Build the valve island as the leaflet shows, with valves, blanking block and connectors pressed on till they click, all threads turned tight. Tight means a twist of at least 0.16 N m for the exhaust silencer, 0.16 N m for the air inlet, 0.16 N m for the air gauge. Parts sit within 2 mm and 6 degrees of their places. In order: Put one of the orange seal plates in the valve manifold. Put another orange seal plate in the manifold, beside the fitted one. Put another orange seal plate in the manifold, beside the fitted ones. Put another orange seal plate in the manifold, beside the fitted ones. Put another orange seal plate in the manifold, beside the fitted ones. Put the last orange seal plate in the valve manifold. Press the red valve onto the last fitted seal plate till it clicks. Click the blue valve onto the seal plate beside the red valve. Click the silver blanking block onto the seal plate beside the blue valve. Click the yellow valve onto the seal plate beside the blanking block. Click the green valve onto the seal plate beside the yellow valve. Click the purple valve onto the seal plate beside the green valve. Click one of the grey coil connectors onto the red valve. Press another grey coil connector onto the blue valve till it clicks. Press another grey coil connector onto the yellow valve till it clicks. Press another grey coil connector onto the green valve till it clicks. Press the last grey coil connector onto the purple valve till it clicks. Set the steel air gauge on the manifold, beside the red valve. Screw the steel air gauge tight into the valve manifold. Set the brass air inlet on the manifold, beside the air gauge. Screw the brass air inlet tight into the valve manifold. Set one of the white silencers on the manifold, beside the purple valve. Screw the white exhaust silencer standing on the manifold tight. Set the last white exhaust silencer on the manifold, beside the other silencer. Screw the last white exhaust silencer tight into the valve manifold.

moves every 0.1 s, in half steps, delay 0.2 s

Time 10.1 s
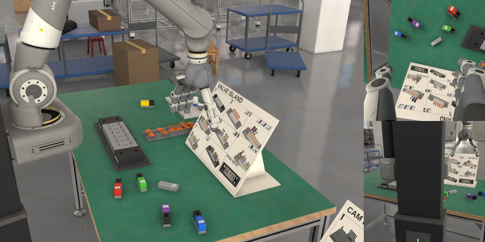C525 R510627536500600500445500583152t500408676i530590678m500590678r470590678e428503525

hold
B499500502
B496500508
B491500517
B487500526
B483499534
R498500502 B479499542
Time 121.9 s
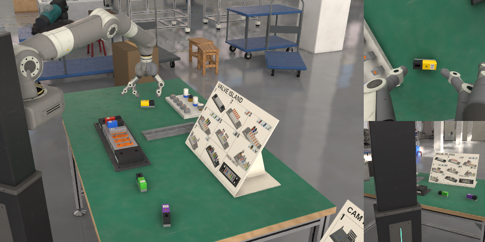C525 R455683727500600500400500499083t500446676i530625657m500552678r470619662e422578642

R498536500
R500536500t500504500m500496500
R500530500t500512500m500488500
R500522498m500488500
R500512500t500511500m500489500
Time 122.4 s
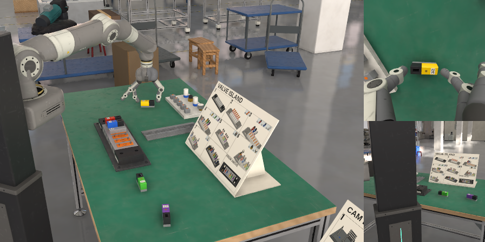C525 R455691728499600500400499499080t500447676i530625657m500550678r470619662e422583643

Rt500508499i500498502m500488498r500505496
Rt500519496i500493506m500469492r500501499
Rt500530491i500493506m500453483r500497502
Rt500531491i500492506m500453482r500493505
Rt500534490i500492506m500450481r500494505
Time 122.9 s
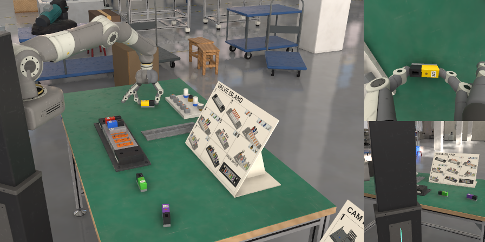C525 R455693727499600500400499499064t500455676i530621660m500542678r470619662e421585643

R500498498t500533491i500492506r500497502
R499482496i500492505m500451482r500499500
R498466490502498500500t500532491i500492505r500499501
R495462468502496500500i500492505r500495503
R490466443500494500500i500492505r500494503
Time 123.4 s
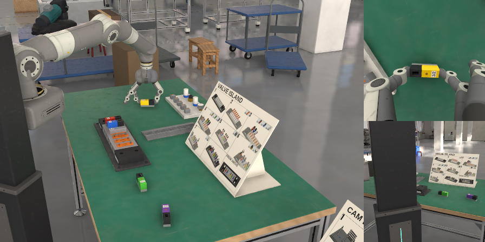C525 R455691727499600500400499499063t500456676i530609669m500542678r470609670e422583643

R488466423498492500500i500492504r500497502
R485466409498492500500r500497502
R481464400500490502500i500496502m500452482r500496502
R480462394498490502500i500497501r500499501e517410425
R481462390498490500500i500497501r500499500
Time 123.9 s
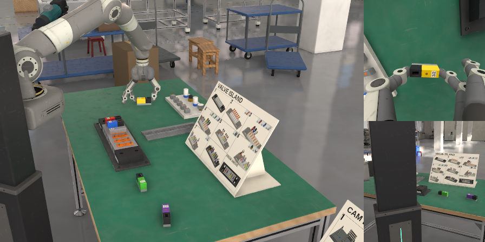C525 R452682711500600500400500493063t500456676i530598675m500542678r470604672e427559631

R481464390498488500500
R479464390498488502500r500502499
R481466390498490502500r500498500
R481470390498490502500r500498501
R479476388496488503500r500500499
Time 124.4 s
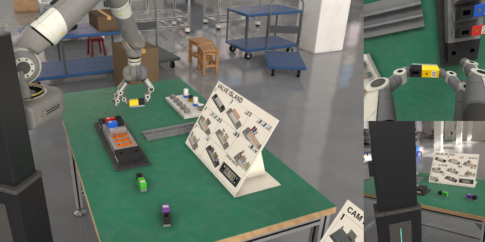C525 R446671677500600501402501482063t500456676i530594676m500542678r470604673e428535610

R477482388496488501500r500497501
R475486389498488500500
R475496389498488502500r500495502
R475508391498488502500
R478520405498490502500
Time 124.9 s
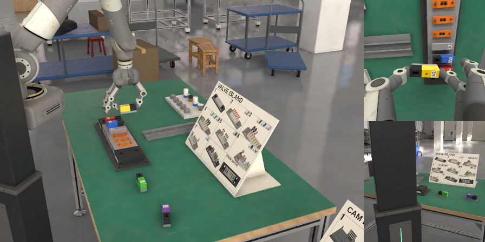C525 R440666646500600501404501471063t500456676i530594676m500542678r470598675e422519591

R479528421498494500500
R484534442498496500500
R491538465500496500500
R496536482
R499528494
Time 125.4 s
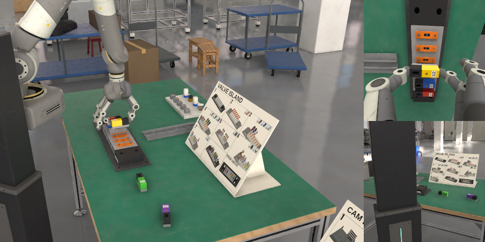C525 R434673624500600500407500464063t500456676i530594676m500542678r470596676e420515583

R500514500
hold
hold
hold
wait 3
R500500500
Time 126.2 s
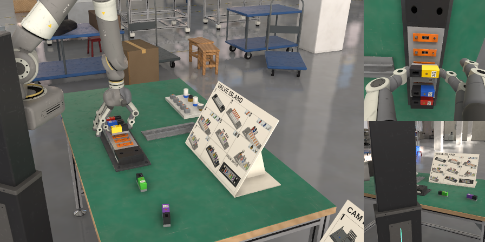C525 R434679623500600500407500463063t500456676i530594676m500542678r470596676e423518587

R500502502
R500506502
R500508500
R500510500
R500510500
hold
R500504500498500500500
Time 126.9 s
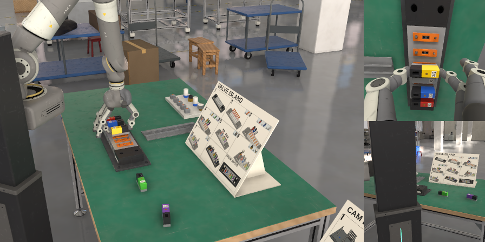C525 R434680623500600500407500463063t500456676i530594676m500542678r470596676e424519588

hold
hold
hold
R500508500
R500514500
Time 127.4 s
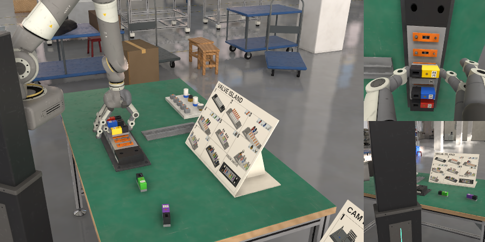C525 R434681623500600500407500463063t500456675i530594676m500542678r470596676e424520589

R500518498
R500520498
R500522498
R500518498t500524494m500462489r500499500
R500516498t500508499m500486499
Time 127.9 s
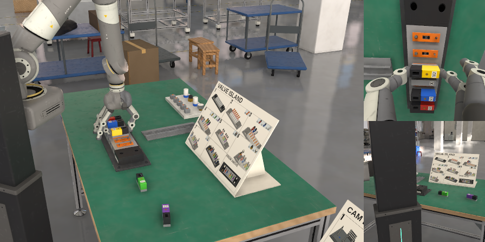C525 R434682623500600500407500463063t500457675i530594676m500543677r470596676e424521591

R500510498t500499500m500500501r500501500
R500506498t500498500m500502501r500501500
R498498498t500497500m500502500
R498494500t500496500m500503500
Rt500493500i500514493m500505500r500514492
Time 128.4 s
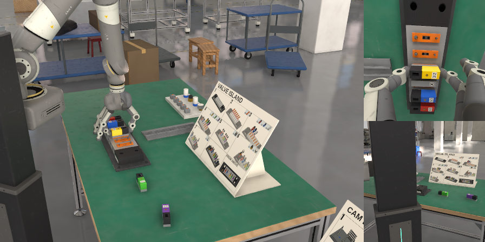C525 R434683623500600499407499463068t500454675i530594676m500545678r470596676e425521591

Rt500494501i500517491r500517491
Rt500496501i500517490r500516490
Ri500516489m500501500r500515489
Ri500514490r500512490
Rt500501500i500510492r500509493
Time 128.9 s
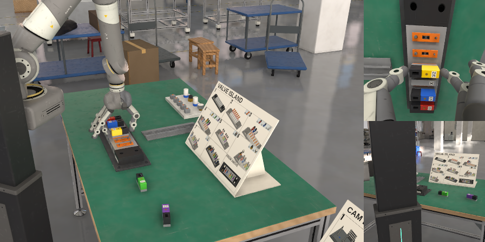C525 R434682623500600499407499463079t500448676i530610668m500550678r470611667e424521590

R500486500r500505496
R500466500t500499500m500502500
R502458489500504500500m500503500
R503466477500512500500i500501499
R512480459500524500500
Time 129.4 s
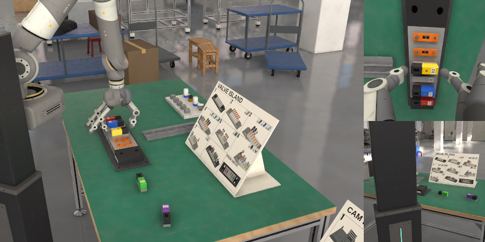C525 R434677623500600499407500464081t500447676i530624658m500551678r470624657e423518587

R519490437500536500500
R528498419500546500500
R534502407500554500500
R537504404500558500500
R539504406500560500500
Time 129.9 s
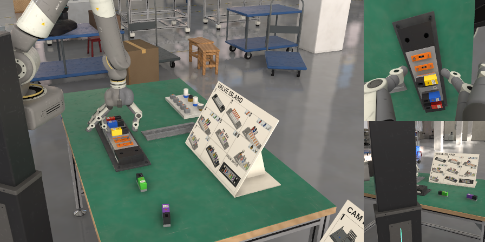C525 R438673609500600500401500490083t500446676i530625657m500552678r470624657e419513577

R539506404500560500500
R539506404500558500500
R539508404498558500500
R537508404498558500500
R535508405500558500500
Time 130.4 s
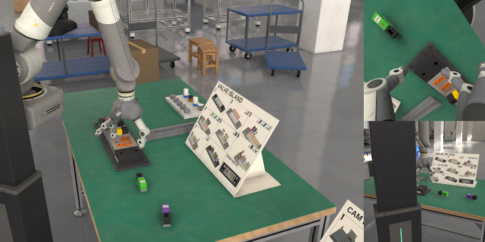C525 R450675580500600501414499551083t500446676i530625657m500552678r470624657e420513562

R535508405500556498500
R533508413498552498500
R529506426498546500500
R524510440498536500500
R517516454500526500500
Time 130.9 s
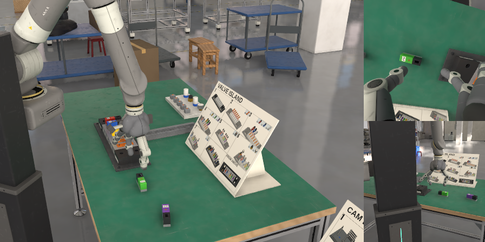C525 R459677556500600501448499586083t500446676i530625657m500552678r470624657e423516549

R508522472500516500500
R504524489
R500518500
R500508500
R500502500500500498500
